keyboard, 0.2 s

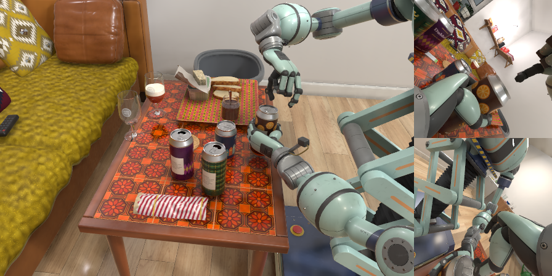R 205 427 739, -11 94 -32, 47 -23 -85, 41, tips 16 8 117, 15 85 118, 6 44 74, -10 40 66. L 188 534 794, 26 -1 97, 97 -1 -26, 32, tips 16 -23 123, 21 -74 124, 4 -64 124, -12 -72 121. Camera 641, 1 60 80, 100 -1 0

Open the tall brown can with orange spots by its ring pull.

R> a2 r8 s7 e5 l1 z4 thumb 0 -3 4 index 0 3 4 L> a3 r4 s10 q1 x15
